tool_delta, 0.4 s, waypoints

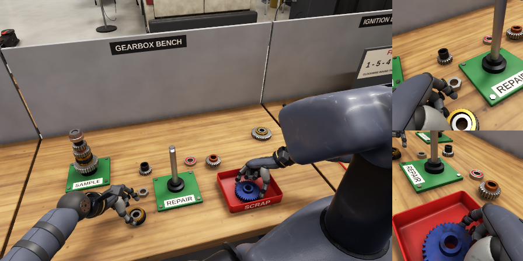R 165 711 605, -29 88 -37, -78 0 62, 52, tips 15 2 124, 14 93 125, 6 45 62, -10 43 56, -22 42 51. L -203 686 508, 47 88 4, 8 0 -100, 49, tips 15 -3 124, 15 -90 125, 7 -43 75, -10 -40 66, -22 -40 60. Camera 1572, -1 61 80, 100 2 0

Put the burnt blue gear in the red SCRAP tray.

R498500503500500500485t502532497i502469498m500499501r500499500l500500500 L500500500500500500501t500500500i500499500m500500500r500500500l501500499
